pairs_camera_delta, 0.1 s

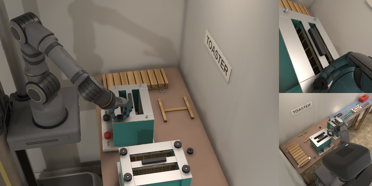R -73 87 1185, -1 76 65, 84 -35 42, 18, tips 12 24 104, 18 55 105, 4 54 104. Base. Camera 1009, 0 -76 -65

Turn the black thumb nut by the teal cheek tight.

position x=+0 y=-1 z=-1 rotation rx=-0.1 ry=+28.4 rz=+23.7 grip=-15 thumb thumb_x=+3 thumb_y=+18 thumb_z=-6 index index_x=-1 index_y=-12 index_z=-4 middle middle_x=+0 middle_y=-4 middle_z=-1 | base forward=+0 left=+0 turn_left=+0.0
